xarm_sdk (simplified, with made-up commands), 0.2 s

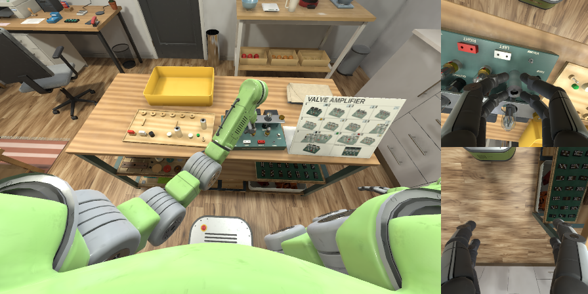R 217 -594 868, 0 0 -100, 100 3 0, 126, tips 18 -74 147, 18 74 147, -18 74 147, -18 -74 147. L 553 -83 904, 16 3 -99, -22 97 0, 18, tips 19 16 147, 18 -17 147, -18 -18 147, -18 18 146. Base. Camera 100 0 1478, 52 2 -86, 4 -100 0
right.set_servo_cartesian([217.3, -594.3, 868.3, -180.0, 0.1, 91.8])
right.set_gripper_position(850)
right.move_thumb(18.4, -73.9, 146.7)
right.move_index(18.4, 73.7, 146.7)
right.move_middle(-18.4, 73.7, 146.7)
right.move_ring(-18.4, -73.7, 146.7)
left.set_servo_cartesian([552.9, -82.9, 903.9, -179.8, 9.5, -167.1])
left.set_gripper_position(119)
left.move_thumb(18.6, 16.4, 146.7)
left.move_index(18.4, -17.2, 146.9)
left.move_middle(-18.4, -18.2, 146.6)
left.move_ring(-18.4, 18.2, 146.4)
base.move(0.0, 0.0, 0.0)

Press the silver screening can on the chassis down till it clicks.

right.set_servo_cartesian([217.1, -594.1, 868.5, -179.9, 0.1, 91.8])
right.move_index(18.4, 73.6, 146.7)
right.move_middle(-18.4, 73.6, 146.7)
right.move_ring(-18.4, -73.6, 146.7)
left.set_servo_cartesian([553.9, -82.8, 893.8, -179.8, 9.5, -167.2])
left.set_gripper_position(0)
left.move_thumb(18.6, 3.2, 140.7)
left.move_index(18.4, 3.0, 137.3)
left.move_middle(-18.4, 0.8, 138.3)
left.move_ring(-18.4, -1.3, 138.0)
